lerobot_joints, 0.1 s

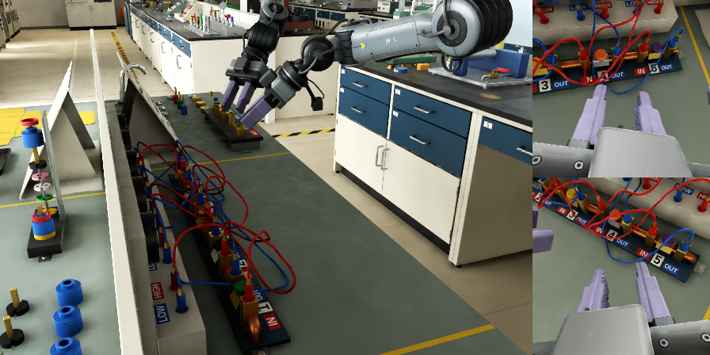R joints -11 62 -68 117 20 -18 29, 239 -177 195, 54 46 -71, 65 -76 0, 32. L joints -14 14 -75 100 56 -33 1, 237 -47 195, 67 -24 -70, -34 -94 0, 32. Torso joints 737. Base. Camera 535 960 493, -29 -87 -39, -95 32 0
{"right_j1.pos": -10.6, "right_j2.pos": 61.6, "right_j3.pos": -67.8, "right_j4.pos": 116.7, "right_j5.pos": 20.2, "right_j6.pos": -18.1, "right_j7.pos": 29.0, "right_grip.pos": 35, "left_j1.pos": -13.7, "left_j2.pos": 14.1, "left_j3.pos": -75.2, "left_j4.pos": 99.9, "left_j5.pos": 56.0, "left_j6.pos": -32.6, "left_j7.pos": 0.6, "left_grip.pos": 35, "t1.pos": 737.4, "forward.pos": 0.0, "left.pos": 0.0, "turn_left.pos": 0.0}

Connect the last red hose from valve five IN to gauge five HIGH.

{"right_j1.pos": -11.0, "right_j2.pos": 61.9, "right_j3.pos": -67.9, "right_j4.pos": 117.1, "right_j5.pos": 20.6, "right_j6.pos": -18.0, "right_j7.pos": 28.7, "right_grip.pos": 35, "left_j1.pos": -14.1, "left_j2.pos": 14.0, "left_j3.pos": -75.4, "left_j4.pos": 100.0, "left_j5.pos": 56.6, "left_j6.pos": -32.2, "left_j7.pos": 0.2, "left_grip.pos": 35, "t1.pos": 737.3, "forward.pos": 0.0, "left.pos": 0.1, "turn_left.pos": 0.0}
